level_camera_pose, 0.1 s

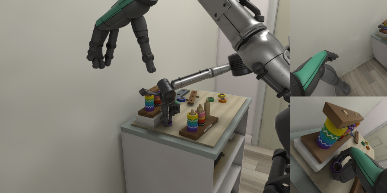R 81 504 986, 0 100 0, 26 0 96, 38, tips 15 15 125, 24 67 126, 7 69 126, -10 41 66, -22 39 59. L -43 110 478, 0 100 0, 83 0 -55, 96, tips 15 12 123, 21 -106 124, 4 -106 125, -13 -107 122, -28 -104 102. Base. Camera 532, -2 36 93, 100 5 0
R520626497500600500526500596038t500500500i500500500m500500500r500500500l500500500 L489528370500600500583500445096t500500500i500500500m500500500r500500500l500500500 B500500500

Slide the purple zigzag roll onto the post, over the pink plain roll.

R521622496501600499523501597021t501514498i499496498m500493498r500500498l500500499
